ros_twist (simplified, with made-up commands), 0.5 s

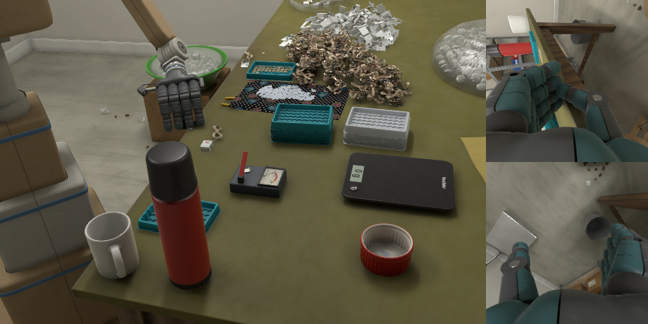R 661 -242 872, 0 0 -100, 0 100 0, 156, tips 0 -96 181, 43 93 184, 14 93 184, -14 93 184, -43 93 184. L 123 415 733, 86 -28 -42, -39 16 -91, 0, tips 0 -8 170, 43 -22 182, 14 -22 182, -14 -22 182, -43 -22 182. Camera 1270 36 1413, -75 35 -56, 47 88 -7

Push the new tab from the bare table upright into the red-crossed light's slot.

right_twist: {linear: {x: 0.000, y: 0.000, z: 0.000}, angular: {x: 0.00, y: 0.00, z: 0.00}}
right_gripper: {position: 0.156}
right_thumb: {thumb_x: 0.000, thumb_y: 0.000, thumb_z: 0.000}
right_index: {index_x: 0.000, index_y: 0.000, index_z: 0.000}
right_middle: {middle_x: 0.000, middle_y: 0.000, middle_z: 0.000}
right_ring: {ring_x: 0.000, ring_y: 0.000, ring_z: 0.000}
right_little: {little_x: 0.000, little_y: 0.000, little_z: 0.000}
left_twist: {linear: {x: 0.000, y: 0.000, z: 0.000}, angular: {x: 0.00, y: 0.00, z: 0.00}}
left_gripper: {position: 0.000}
left_thumb: {thumb_x: 0.000, thumb_y: 0.019, thumb_z: 0.012}
left_index: {index_x: 0.000, index_y: -0.010, index_z: 0.005}
left_middle: {middle_x: 0.000, middle_y: -0.010, middle_z: 0.005}
left_ring: {ring_x: 0.000, ring_y: -0.010, ring_z: 0.005}
left_little: {little_x: 0.000, little_y: -0.010, little_z: 0.005}
